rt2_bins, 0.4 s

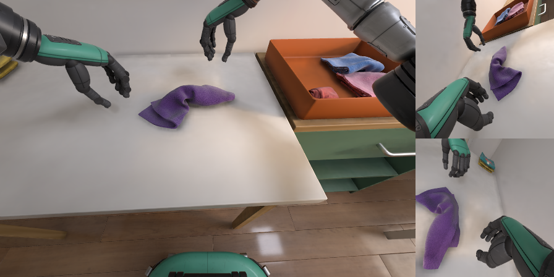R 694 -29 885, 0 0 -100, 31 95 0, 26, tips 15 26 125, 21 67 125, 4 67 125, -12 68 122, -27 70 109. L 526 214 870, 3 -3 -100, -77 64 -5, 30, tips 15 -24 124, 21 -69 125, 4 -70 125, -13 -70 122, -28 -72 109. Base. Head 0 32. Camera 245 0 1088, 60 0 -80, 0 -100 0

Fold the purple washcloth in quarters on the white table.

0 125 130 124 127 128 132 173 128 127 129 128 130 128 128 131 128 128 129 128 128 129 128 128 124 127 127 130 142 170 128 129 128 128 128 128 128 127 128 128 127 128 128 127 128 128 128 128 128 128
